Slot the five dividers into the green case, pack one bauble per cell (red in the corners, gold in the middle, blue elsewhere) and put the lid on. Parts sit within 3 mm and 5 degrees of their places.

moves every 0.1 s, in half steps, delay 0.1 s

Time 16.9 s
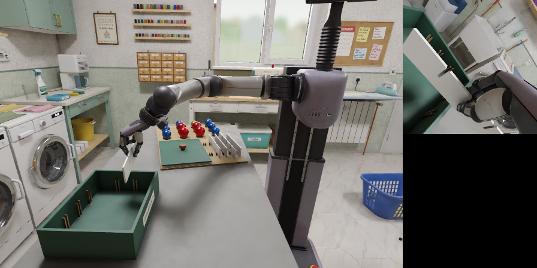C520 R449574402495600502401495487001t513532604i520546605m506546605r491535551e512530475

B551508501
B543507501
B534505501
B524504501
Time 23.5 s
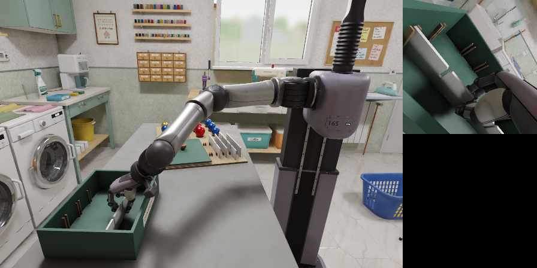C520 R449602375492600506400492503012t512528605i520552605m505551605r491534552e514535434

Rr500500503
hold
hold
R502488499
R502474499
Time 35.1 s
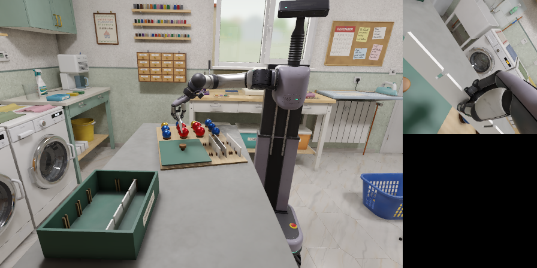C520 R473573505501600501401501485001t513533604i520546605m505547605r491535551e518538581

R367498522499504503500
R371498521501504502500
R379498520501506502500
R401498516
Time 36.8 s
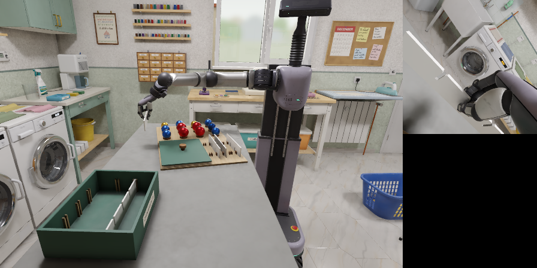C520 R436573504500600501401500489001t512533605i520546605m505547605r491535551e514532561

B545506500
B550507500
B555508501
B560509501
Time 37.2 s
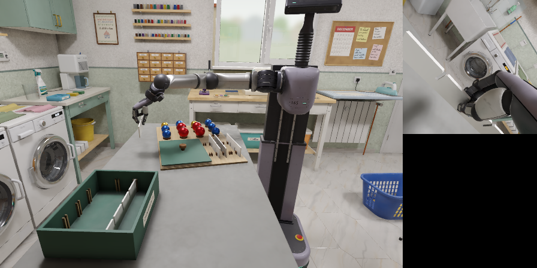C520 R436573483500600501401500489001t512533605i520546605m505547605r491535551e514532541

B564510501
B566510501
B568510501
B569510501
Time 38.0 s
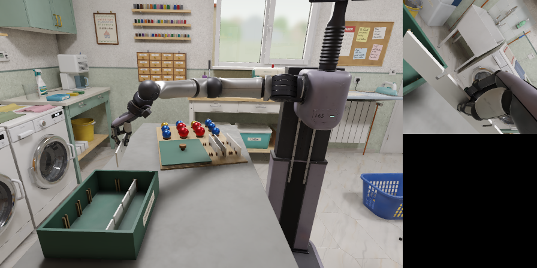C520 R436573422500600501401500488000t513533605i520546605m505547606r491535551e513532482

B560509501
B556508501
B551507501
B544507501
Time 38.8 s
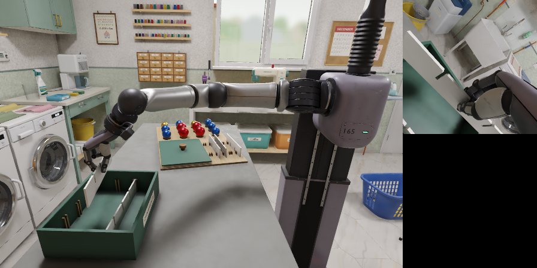C520 R436573379500600501401500488000t513533605i520546605m505547606r491535551e513532437

B508501500
hold
hold
hold
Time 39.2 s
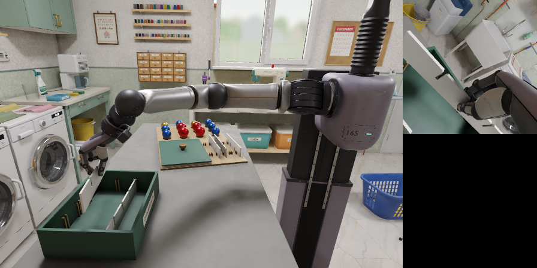C520 R436573376500600501401500488000t513533605i520546605m505547606r491535551e513532432

hold
hold
R500512496503500503500
R498526494506500504500
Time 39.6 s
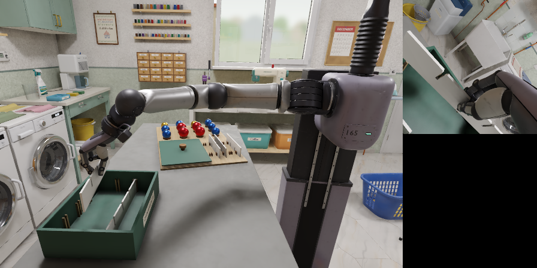C520 R436573376500600501401500488000t513533605i520546605m505547606r491535551e513532432

R496534495506500504500
R499536496
R501538497503502501500
R502538499501504502500
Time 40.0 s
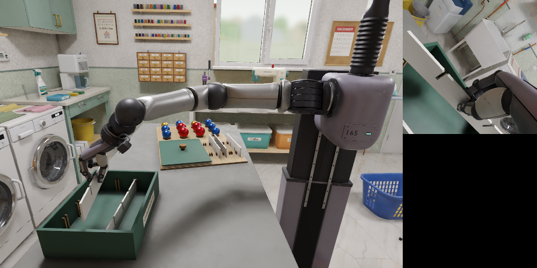C520 R435579376498600504401499488000t513533605i520546605m505547606r491535551e513532431

R502534499500508500500
R502528499500512500500
R502520499500518500500
R502510499500522500500
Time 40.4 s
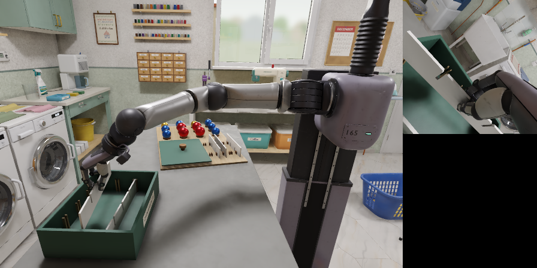C520 R435585376499600504400499493000t513533605i520546605m505547606r491535551e513532429

R503502501500524500500
R503498501500520500500
R504498499501514502500
hold
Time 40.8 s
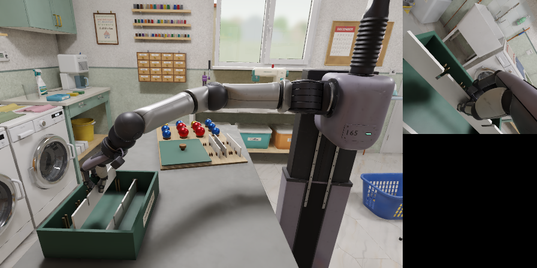C520 R435586375499600504400499505000t513533605i520546605m505547606r491535551e512532426

hold
hold
hold
R502504499
R502512499
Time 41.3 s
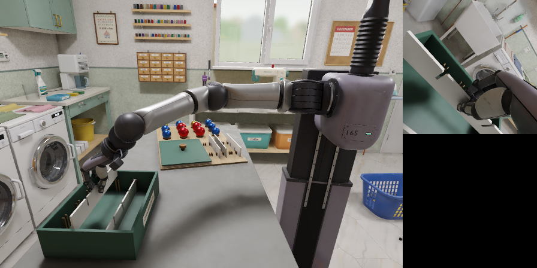C520 R435586375499600505400498507000t513533605i520546605m505547606r491535551e512532426

R503520501
R503524501
R503528501
R502532499
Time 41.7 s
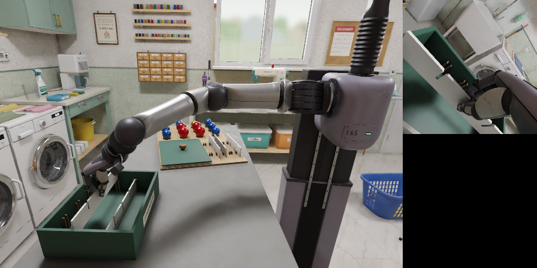C520 R435589375499600505400498507000t513533605i520546605m505547606r491535551e512532425

R504538500
R504542499
R503544501
R502540499
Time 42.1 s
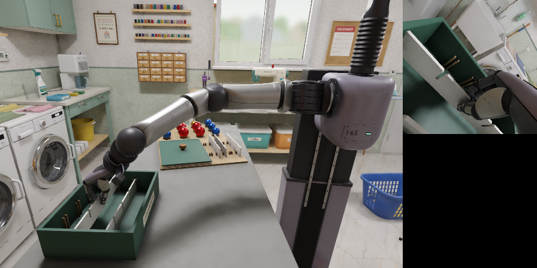C520 R435596375499600505400498507000t513533605i520546605m505547606r491535551e512532423

R503528501
hold
hold
hold
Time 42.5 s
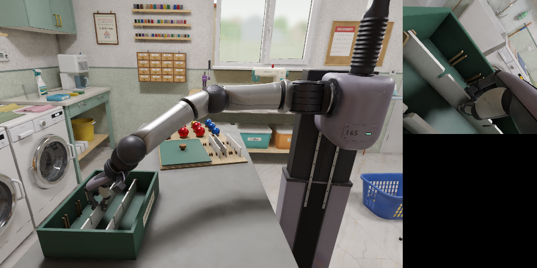C520 R435600375498600504400498507000t513533605i520546605m505547605r491535551e512533421

hold
Rt500504499i500499500
Rt500501500m500499500
Rt500499500i500501500m500501500
Rt500498500i500502500m500502500
Rt500497500i500504500m500504500
Rt500496500i500505500m500505500
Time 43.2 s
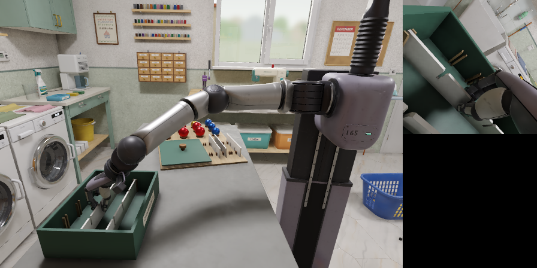C520 R435601375499600505400498507004t512532605i520548605m505548606r491535551e513533421

Rt500495500i500503500m500503500r500499502
Rr500499503
Rr500499503
Rr500500502
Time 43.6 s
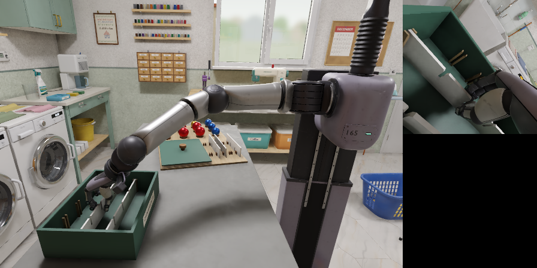C520 R435601375499600505400498507012t512527605i520551605m505552606r491534553e513533421

hold
Rr500500501
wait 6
R503486501
R503474501
R503460501
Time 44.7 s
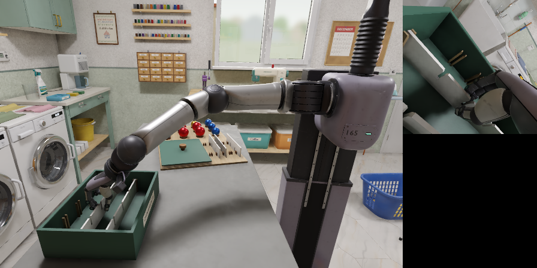C520 R435600376499600505400498507013t512527605i520551605m505552606r491534555e512533421

R504446500
R504422500
R511402502
R542406510502496499500
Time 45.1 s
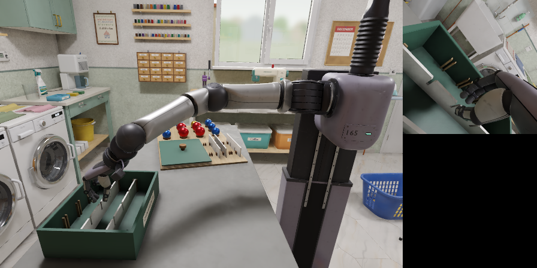C520 R435591375499600504400498507013t512527605i520551605m505552606r491534555e512532424

R579424517506492498500
R611454527506488500500
R630478532509486501500
R639494535509486501500e528530596
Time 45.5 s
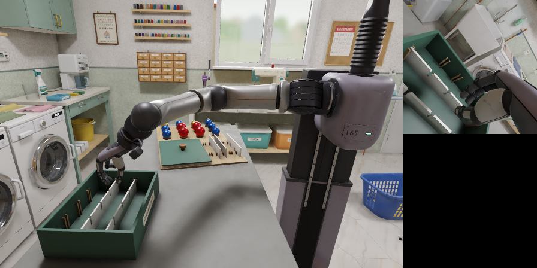C520 R447580378499600507400499502013t512527605i520551605m505552606r491534555e514535436

R643502534509486501500
R645506533508486499500
R645508533508486499500
R648508534510486498500
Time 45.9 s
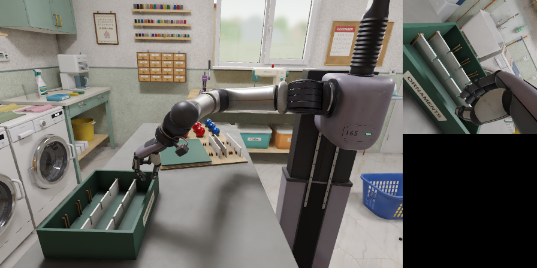C520 R469580384497599511400497494013t512527605i520551605m505552606r491534555e518539451

R648508534510486498500
R648510534510486498500
R645510533510486498500
R641510532509486496500
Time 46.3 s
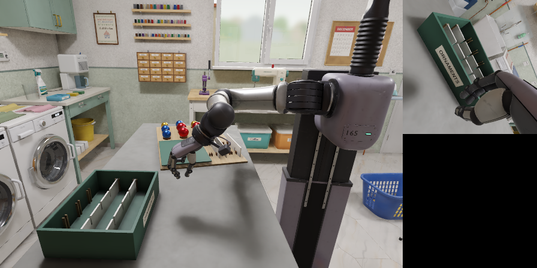C520 R492581389495599515401498486013t512527605i520551605m505552606r491534555e524541461

R612508524507488497500
R570506514
hold
hold
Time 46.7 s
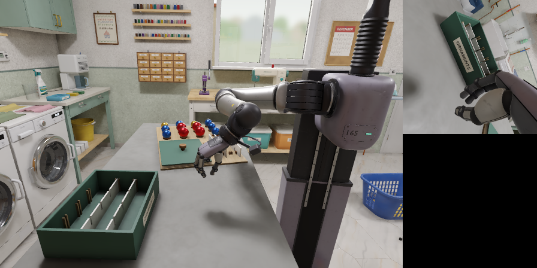C520 R508582393495598518402499480013t512527605i520551605m505552606r491534555e527542466

hold
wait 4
R501500497
hold
hold
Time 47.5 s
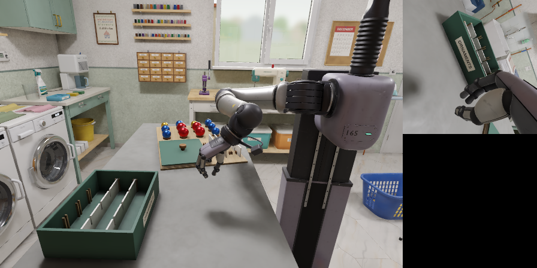C520 R509582393496598519402499480013t512527605i520551605m505552606r491534555e527541466

R501482497
R501464497
R501440497e495492491
R502426499e493480492
R502426499e492468495
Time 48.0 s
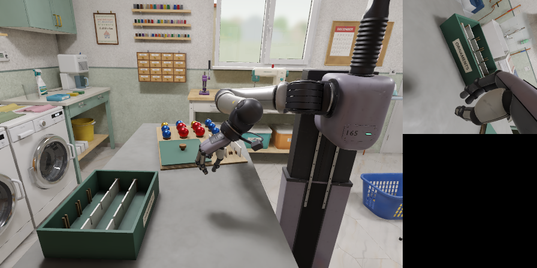C520 R509578393496598519402499480013t512527605i520551605m505552606r491534555e527541465

R504438500e493468498
R504460499e495476498
hold
hold
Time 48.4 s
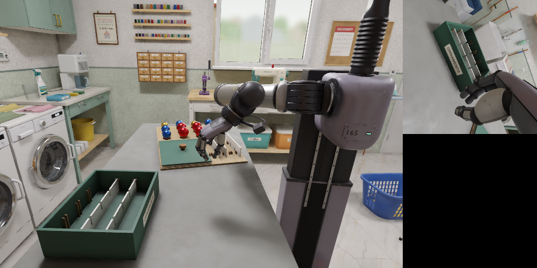C520 R509568393496598519402499480013t512527605i520551605m505552606r491534555e526537464

hold
hold
hold
B495499500
B486498500
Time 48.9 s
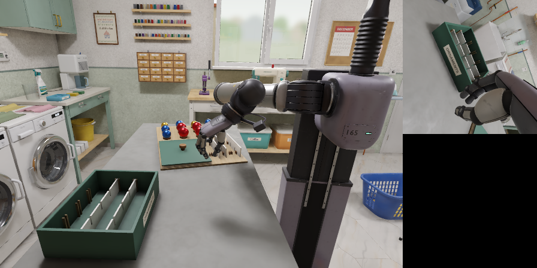C520 R509567393496598519402499480013t512527605i520551605m505552606r491534555e525536464

R501498504 B475496500
B466495499
B457494499
B450493500
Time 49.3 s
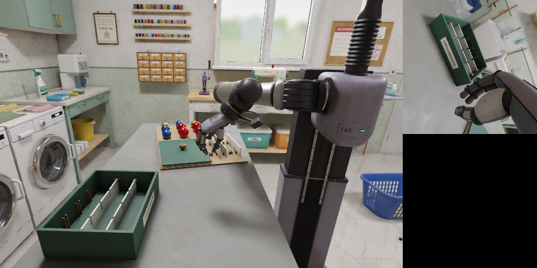C520 R509567403496598519402500480013t512527605i520551605m505552606r491534555e525536475

B444492500
B439491499
B436490499
B435490499
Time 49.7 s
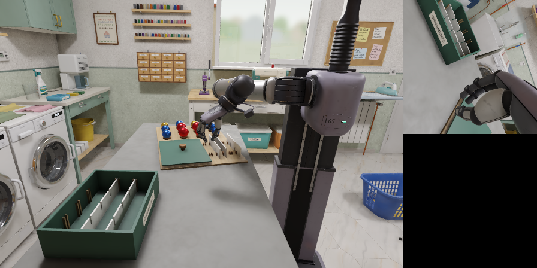C520 R509567428496598519402500480013t512527605i520551605m505552606r491534555e526536499

B434490499
B436491499
B439491499
B444492499
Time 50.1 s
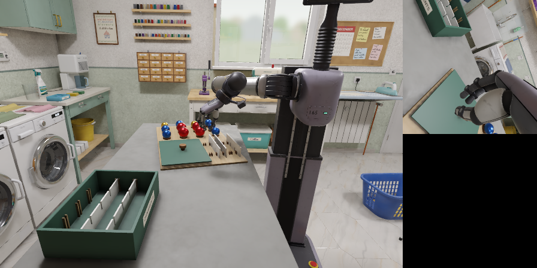C520 R509567458496598519402499481013t512527605i520551605m505552606r491534555e526536529

B450493500
B457494500
B466495500
B475496499
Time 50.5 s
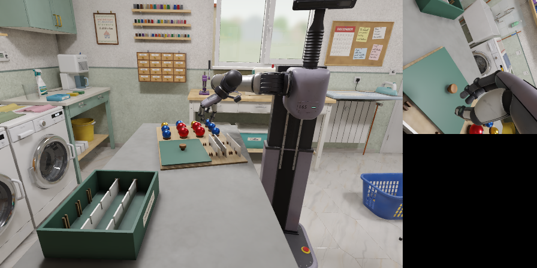C520 R509567481496598519402499481013t512527605i520551605m505552606r491534555e526536552

B485498499
hold
hold
hold
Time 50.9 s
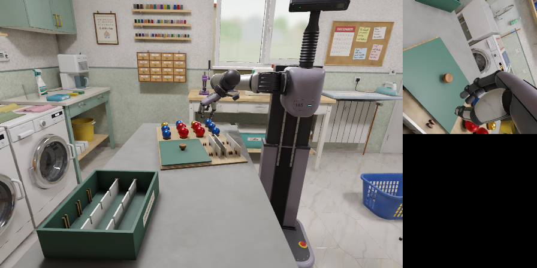C520 R509567489496598519402499481013t512527605i520551605m505552606r491534555e526536559

hold
hold
R502498499
R502500495 B499500500
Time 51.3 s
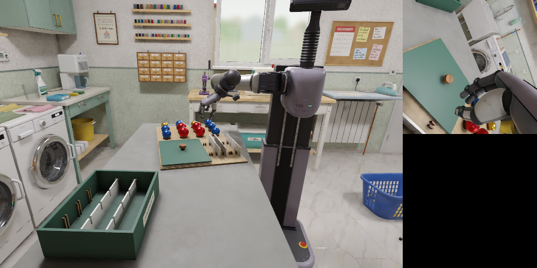C520 R509567488496598519402499481013t512527605i520551605m505552606r491534555e526536559

R502500489 B497500500
R501498487 B494499500
R502498482 B492499500
R501498480 B491499500
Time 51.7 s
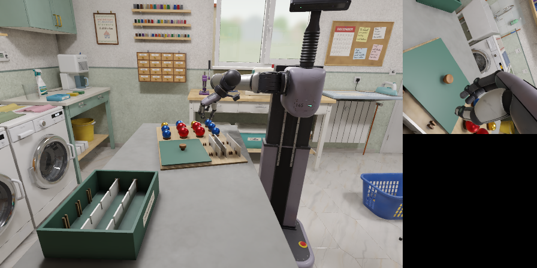C520 R509567488496598519402499481013t512527605i520551605m505552606r491534555e525536559

R502498471 B489498500
R502498467 B488498500
R501500463 B487498500
R500500461 B486498500
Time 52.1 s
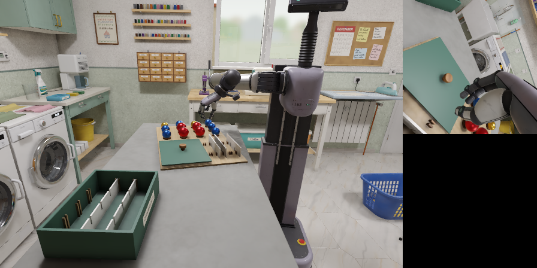C520 R509567489496598519402500481013t512527605i520551605m505552606r491534555e523535560

R502500459 B485498500
R502498459 B484498500
R503498458 B484498500
R502498459 B485498501
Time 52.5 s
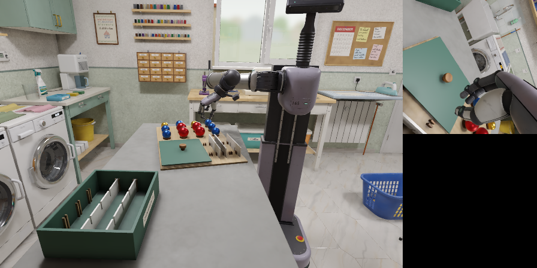C520 R509567489496598519402500481013t512527605i520551605m505552606r491534555e519534559

R502498459 B486497500
R502500459 B486497500
R500500461 B487498500
R502498467 B489499500
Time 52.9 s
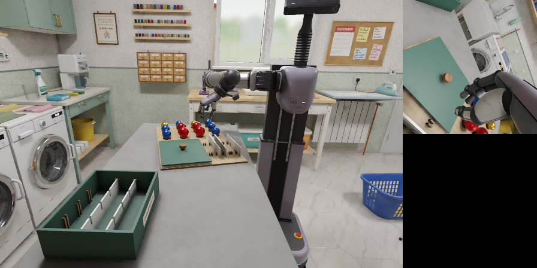C520 R509567489496598519402500481013t512527605i520551605m505552606r491534555e516533559

R503498469 B490499500
R503498473 B492499500
R501500480 B494499500
R501500485 B496499500
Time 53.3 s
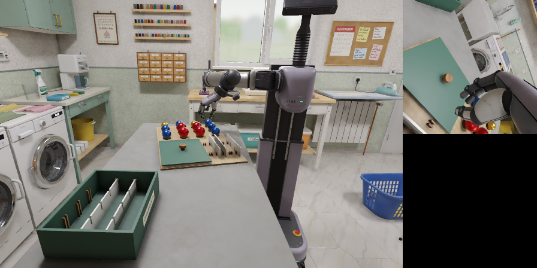C520 R509567489496598519402500481013t512527605i520551605m505552606r491534555e515532558

hold
hold
hold
hold
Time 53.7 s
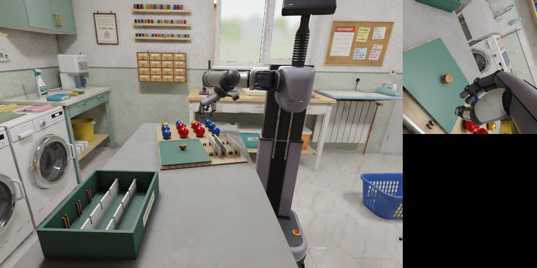C520 R509567488496598519402500481013t512527605i520551605m505552606r491534555e515532558

hold
R503502501
R511514502
R521534505500498500500
R534558511502496499500
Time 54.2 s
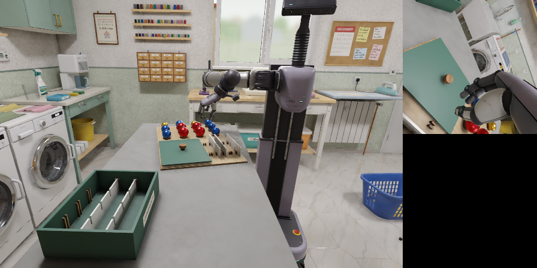C520 R509568488496598519402499481013t512527605i520551605m505552606r491534555e515532558

R544574513
R542572514503496501500
R537560512
R524538508
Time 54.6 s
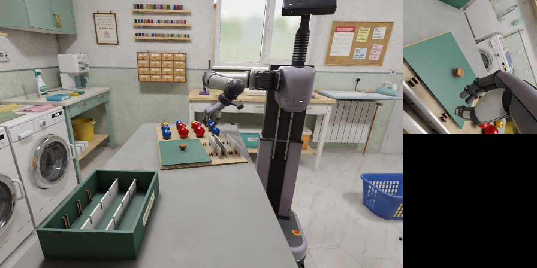C520 R515578490495598520402500479013t512527605i520551605m505552606r491534555e515532558

hold
hold
hold
hold
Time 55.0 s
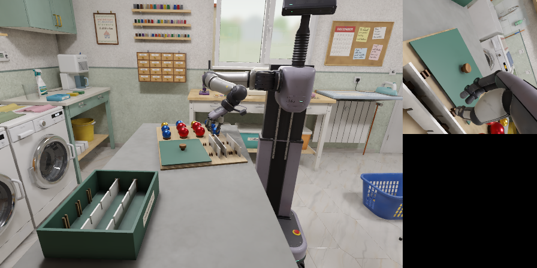C520 R517583491495598520402499478013t512527605i520551605m505552606r491534555e515532558

R502516499
R502534499
R502548499
R502552499500498500500
